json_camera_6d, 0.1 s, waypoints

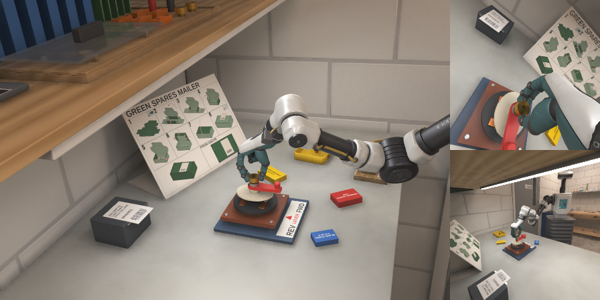R 77 72 1249, 7 89 44, -87 -16 47, 18, tips 8 28 123, 25 60 125, 7 63 125, -10 42 56, -22 42 51. Base. Camera 1620, -8 -89 -45
{"arm": {"position": [0.077, 0.072, 1.249], "rotation": [-0.487, 0.417, -0.767, -0.870, -0.159, 0.466], "gripper": 0.018, "thumb": [0.008, 0.028, 0.123], "index": [0.025, 0.060, 0.125], "middle": [0.007, 0.063, 0.125], "ring": [-0.010, 0.042, 0.056], "little": [-0.022, 0.042, 0.051]}, "base": [0.000, 0.000, 0.000]}

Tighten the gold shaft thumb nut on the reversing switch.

{"arm": {"position": [0.078, 0.070, 1.250], "rotation": [-0.844, 0.295, -0.449, -0.532, -0.341, 0.775], "gripper": 0.000, "thumb": [0.027, 0.059, 0.110], "index": [0.020, 0.044, 0.118], "middle": [0.006, 0.051, 0.120], "ring": [-0.010, 0.042, 0.057], "little": [-0.021, 0.041, 0.052]}, "base": [0.000, 0.000, -0.001]}
